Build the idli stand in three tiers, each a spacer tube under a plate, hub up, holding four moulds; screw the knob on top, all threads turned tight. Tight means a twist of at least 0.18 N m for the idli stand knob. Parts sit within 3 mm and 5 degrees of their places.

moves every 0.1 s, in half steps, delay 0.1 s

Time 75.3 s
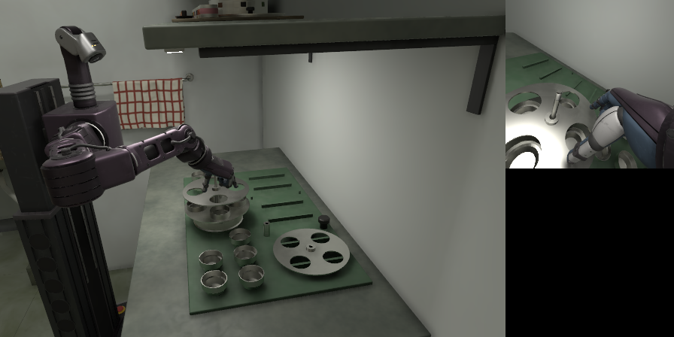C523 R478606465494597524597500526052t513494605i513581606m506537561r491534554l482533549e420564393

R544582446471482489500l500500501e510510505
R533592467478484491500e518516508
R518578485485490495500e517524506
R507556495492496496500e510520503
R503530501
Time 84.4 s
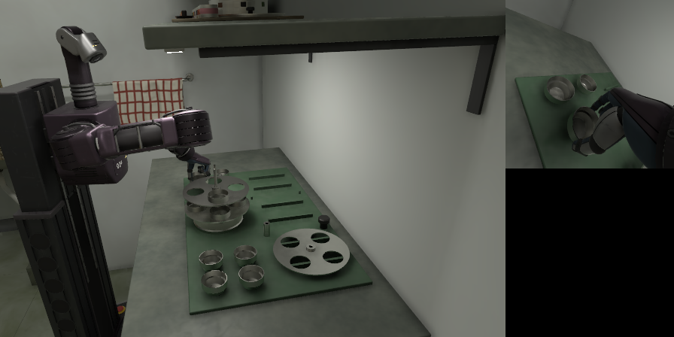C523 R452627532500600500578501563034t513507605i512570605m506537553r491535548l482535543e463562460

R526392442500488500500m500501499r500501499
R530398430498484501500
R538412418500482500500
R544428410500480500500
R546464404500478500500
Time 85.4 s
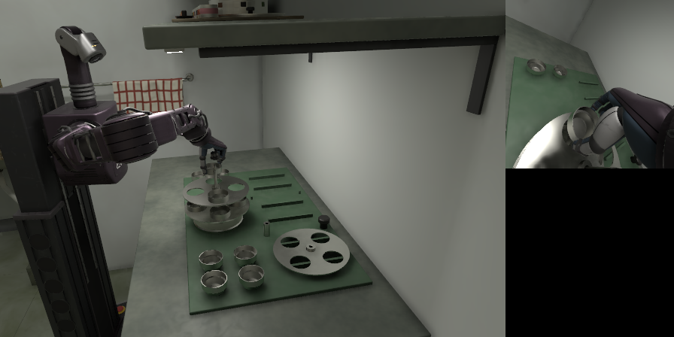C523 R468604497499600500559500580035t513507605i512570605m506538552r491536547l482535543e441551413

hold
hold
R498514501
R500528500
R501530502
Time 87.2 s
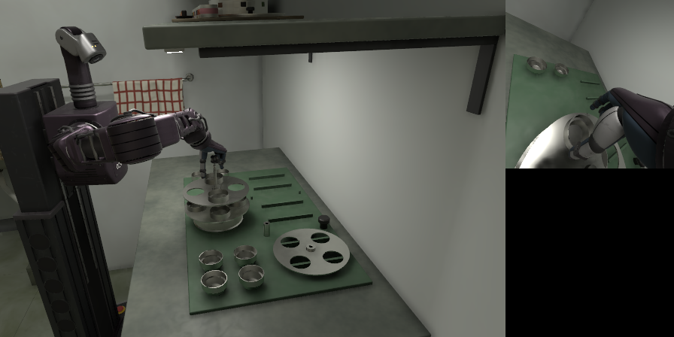C523 R467606500500600500560500580051t512497605i512583606m506537555r491535549l482533545e444552416

R453490615495500493500m500500505r500500503e550462620
R451512618495500493500l500500501e549480633
R454534615495500493500r500500502l501500501e541498642
R455556606495500493500
R458572596495500493500l501500501
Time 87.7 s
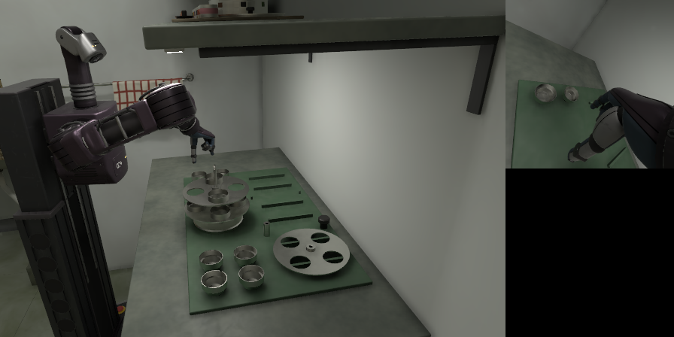C523 R456606529506600495559500581051t512496605i512583606m506537562r492535553l482533548e456544448

R463582590497500492500m500499501r500499501l500500501
R469582579497500492500l500500501e513584606
R476568558l500500501e510592569
R485550535r500499501e505580538
R493526515e503544514
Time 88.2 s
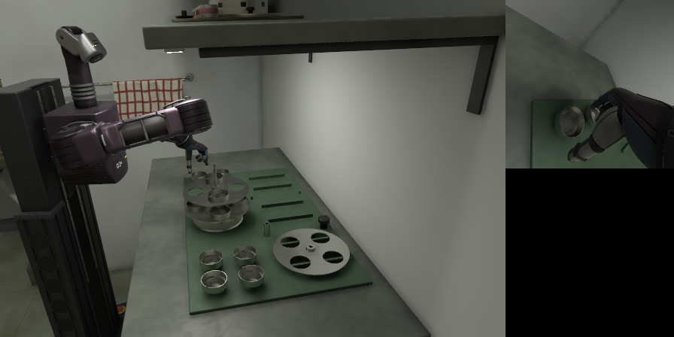C523 R448626550511599492559500581051t512496605i512583606m506536563r492534555l482533550e461561478

R498510505e501518504
R498502501
hold
hold
hold
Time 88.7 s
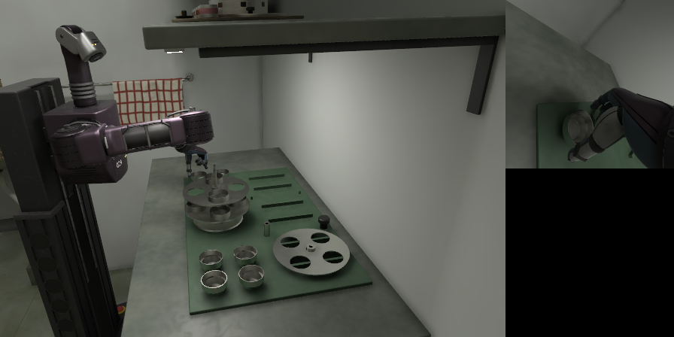C523 R447630552511599492559500581051t512496605i512583606m506536563r492533556l482533550e461567480

hold
R502500499
hold
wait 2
R498516501t500511500i500489500e500526500
R498532501e502550499
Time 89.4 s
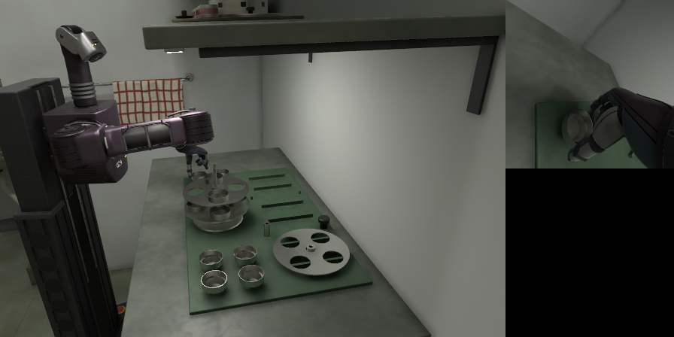C523 R447630552511599492559500581051t512496605i512583606m506536563r492533556l482533550e461567480

R499524503t500510500i500490500e502538499
R499508503t500501500i500501500e500512500
Rt501505500i501495500m500500498r500501498l500500499e500504500
Rt501510500i501490500m500500497r500500497l501500498
Rt501511499
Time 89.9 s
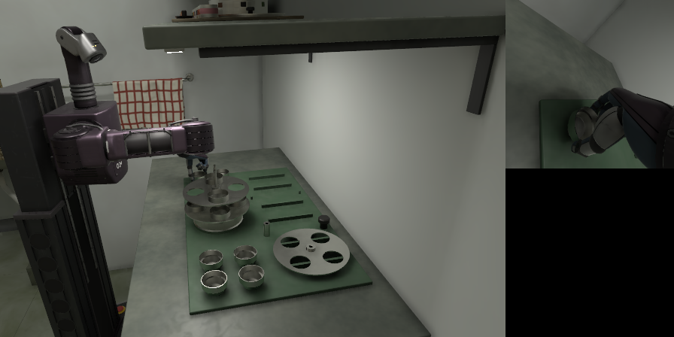C523 R447634552511599492559500581036t513506605i512573606m506536562r492534555l482533550e462574479

Rt500512499i500489499m500500497r500500498l501500498
R499496498m500500497r500500498l501500498
R501476496497498499500i501488499r500500498e502498493
R502452487m500500497r500500498l500500498
R505428462500494500500i501489499r500500498l500500498e504432454
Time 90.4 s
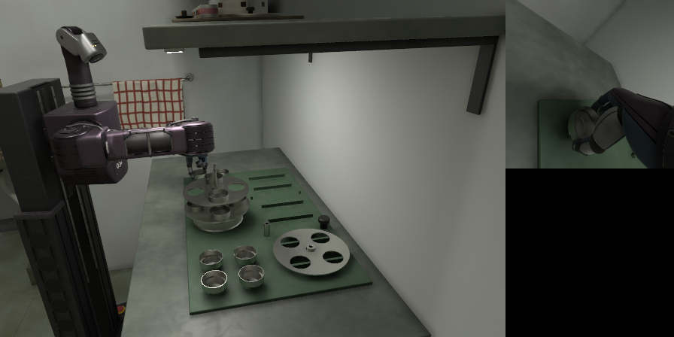C523 R447631552512599491558500581034t513508605i512571606m506536557r492533551l483533547e462574479

R506414436500488500500e502404423
R508412416500484500500m500500498r500500498l500501498e497420393
R511418402500480500500e486436369
R512428393500476500500
R512436387498476501500m500501499r500501499l500501499
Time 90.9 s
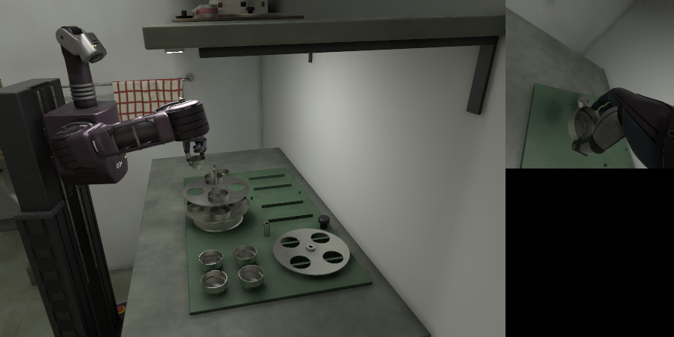C523 R450609532513599493547500588034t513508605i512571605m506536554r492533549l482534544e461556456

R513446384498474501500
R514456380498474501500
R513468378500472500500
R514480376498472501500m500501499r499501499
R515500377498474501500
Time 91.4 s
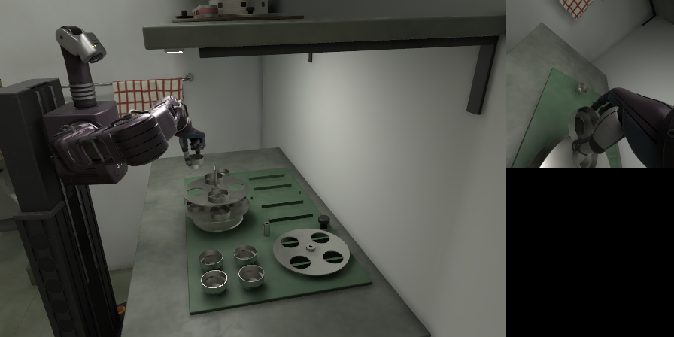C523 R454598500515599497525500597034t513508605i512571605m506537553r492534548l482535543e445553416

R513518389499478503500
R509534424499486503500
R506540459498492501500
R503528486
R501510497
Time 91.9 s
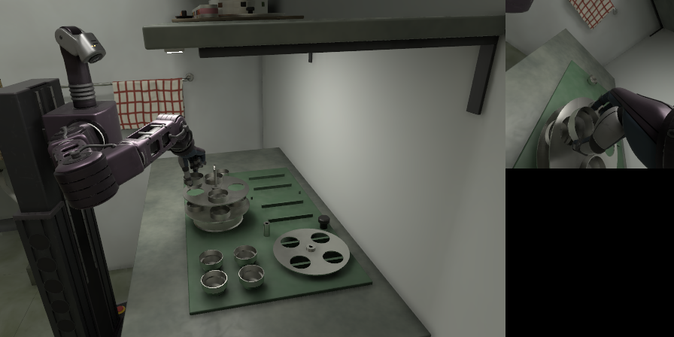C523 R456604479514599498510500599035t513508605i512571605m506538553r491535547l482535543e426565396

hold
hold
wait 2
R499498504
hold
hold
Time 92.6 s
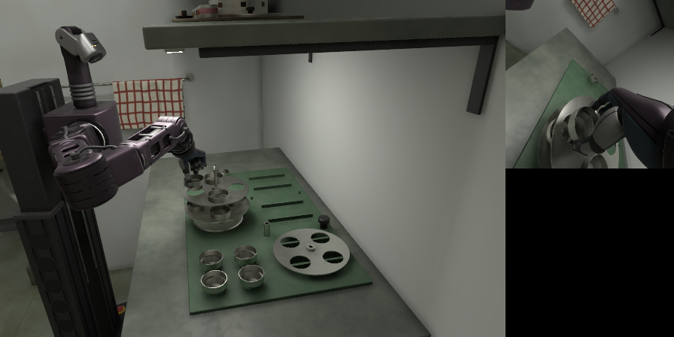C523 R456605479514599498510501599035t513508605i512571605m506538553r491535547l482535543e425566396

R499500503
hold
R499502503
R499516503502500499500
R499528503e494506496
R499530503
R499524503
R499514503
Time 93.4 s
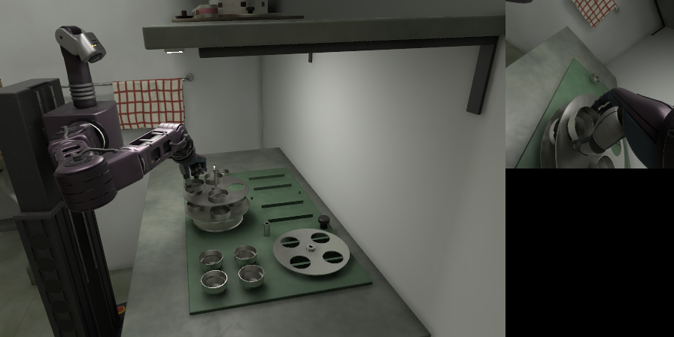C523 R456609479514599499510500599035t513508605i512571605m506538553r491535547l482535543e425567395

hold
hold
hold
Rt500506500i501494500
R501498502t499500500i500499500
Rt500498500i500502500
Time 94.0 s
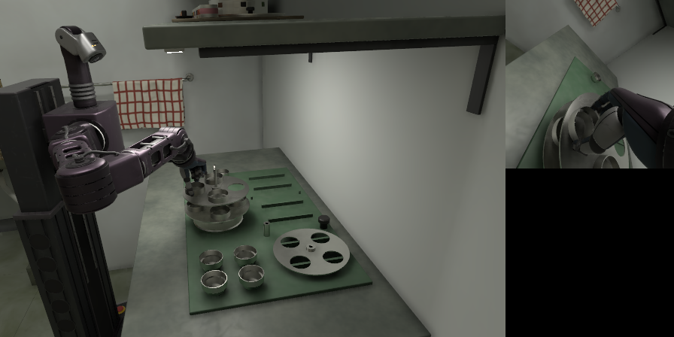C523 R456611479514599499510500599035t513507605i513571605m506538553r491535547l482535543e425568395

R499494503t500496500i500504500
R498482507500502500500t501490500i500511500m500499502r500500501l500500501
R497466516500504500500t500490500i500510500m500499506l501498502
R498454548501514502500t500493500m500498506r500499505l500499504
R498450582501526502500i500501500m500499506r500499504l500499503
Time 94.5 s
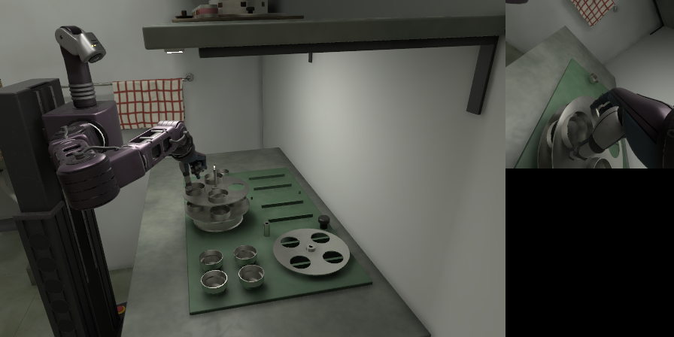C523 R456606481514599499513500599051t513497605i513582605m506537556r491535548l482534544e426566396

R504462609501540504500m500500504
R510478626502548506500m500500503r500500502l500500501e598440618
R520504631503554508500l501500501e595454638
R524526630505554507500r500500502l501500501
R526546623506554506500m500500501l501500501
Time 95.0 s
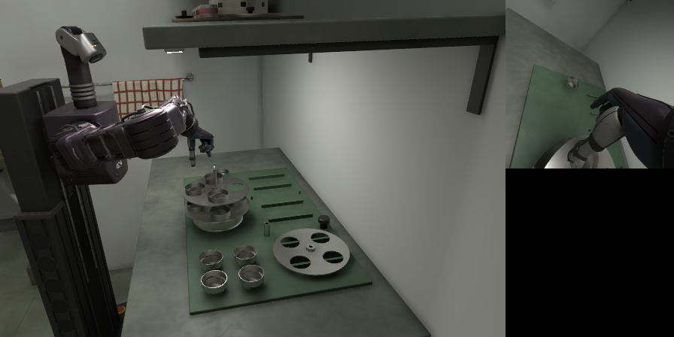C523 R459601511508600495551501586052t512496605i513583605m506536562r491534553l482533548e449553422

R526558618506552504500r500500502l500500501e552510647
R527566614506548504500l500500501e533512648
R523572611506544504500l500500501e519522640
R519576606505542502500r500500501l500500501e509542631
R517574600507538502500e503578618
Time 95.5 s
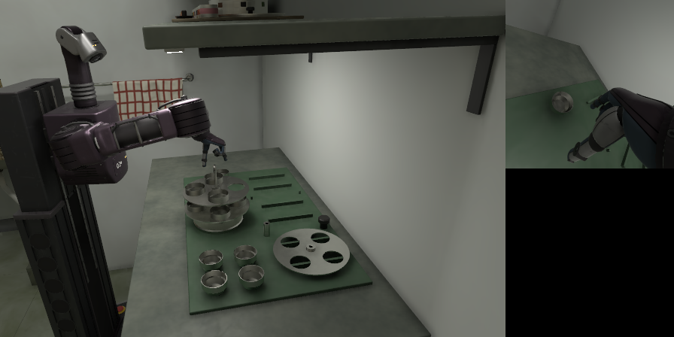C523 R466617542501600497582501557052t512496605i513583605m506536562r491534555l482533549e461555461

R513562576504528501500e500590581
R506548547503518501500
R501528521502510499500
hold
R500502500
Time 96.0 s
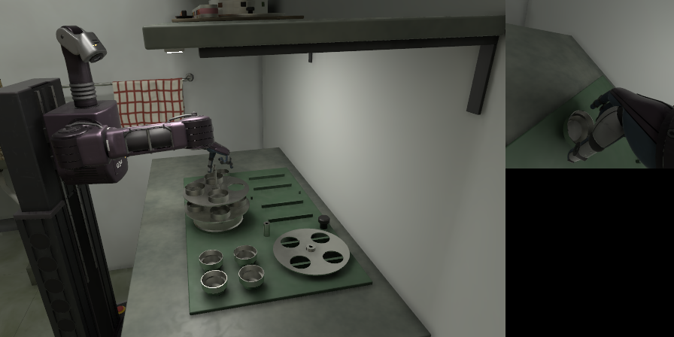C523 R468629557500600500592500540052t512496605i513583605m506536562r491534555l482533550e461571481

hold
R500504500t500505500i500494500
R501518497t500511500i500488500e502524495
R501532497
R502524499t500509500i500497500e501534496
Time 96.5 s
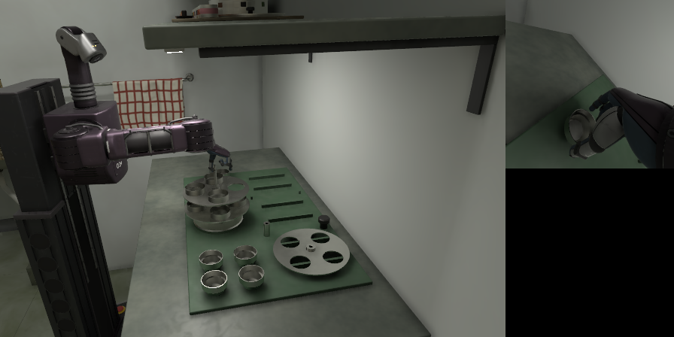C523 R468632556500600500592500540040t513503605i513574606m506536562r491534555l482533550e461573481

R500508500500498500500t500499500i500497500e501518496
R498502501t500501500i500496500e501510496
Rt501505500i501490500m500500498r500500498l501500499e500502500
Rt501511499i501488499m500500497l501500498
Ri501490499r500500497
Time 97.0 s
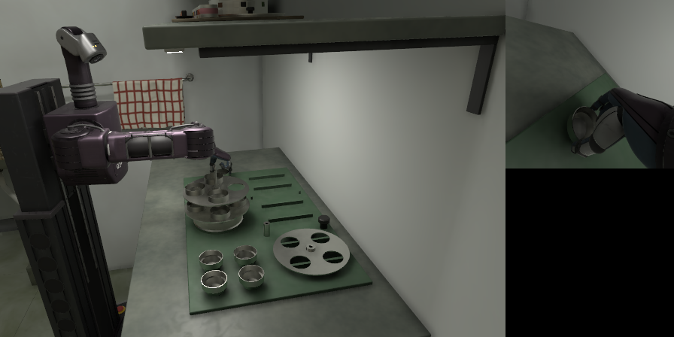C523 R469634556500600500591500541036t513505605i513570606m506536561r491534555l482533549e461578481

Rt500513499i501488499m500500497l501500498
Rm500500497r500500498l501500498
R497500499r500500498
Rm500500497r500500498l500500498
hold
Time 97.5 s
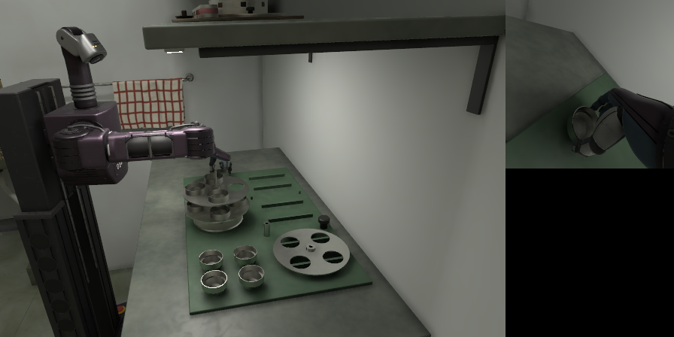C523 R468634556500600500591500541035t512506604i513570605m506536557r492534551l483533546e461578481

Rm500500497r500500498l500500498
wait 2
R499484496t501512500m500501499r500501498l500501499
R500466487
R506450459500496500500
R513440431500492500500e508416429
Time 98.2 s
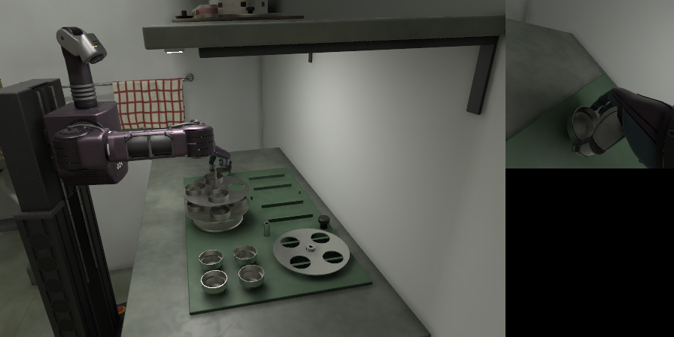C523 R468631555500600500591500541035t512506605i513570605m506537553r492534548l482534544e462576479

R523434411500490500500e496374414
R530430402498488501500e486390399
R534430400498488501500e480428386
R538432399498488501500
R541436398500488500500e469482379
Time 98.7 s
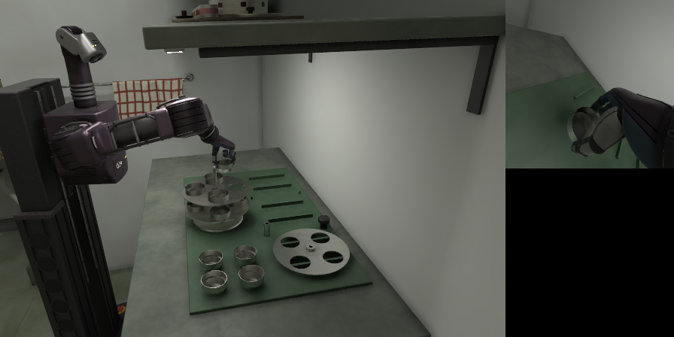C523 R475614532500600500587500549035t512506605i513570605m506537553r492534548l482534543e460553455

R543440395500490500500
R541450391498490501500
R537462391498488501500
R524484389500488500500
R509506390500490500500
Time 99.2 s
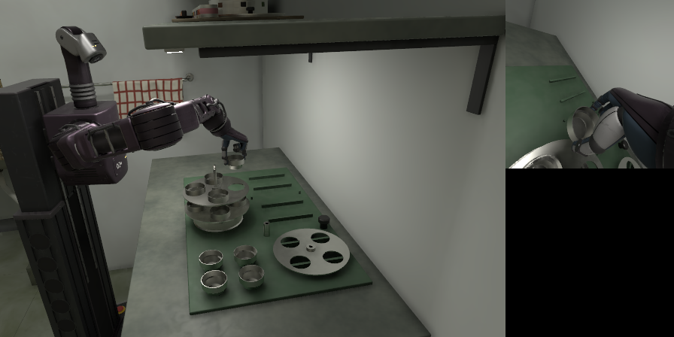C523 R486600503500600500582500558035t512506605i513570605m506537553r492534548l482534543e450551424

R495526421498494501500
R487532454497496499500e471518462
R490522484
hold
R499500503
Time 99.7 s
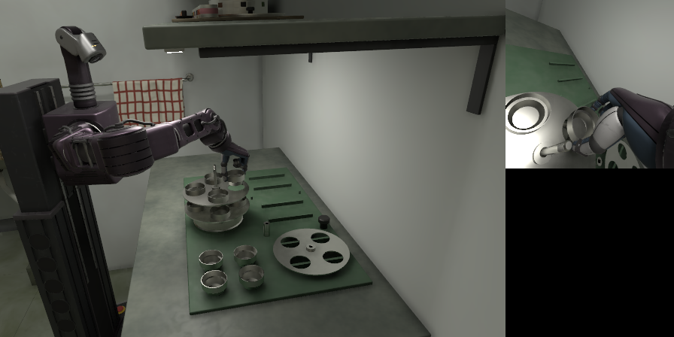C523 R486605485500600500578500562035t512506605i513570605m506537553r492534548l482534543e440557409

Rt502512499r500501499l500501499
hold
hold
hold
hold
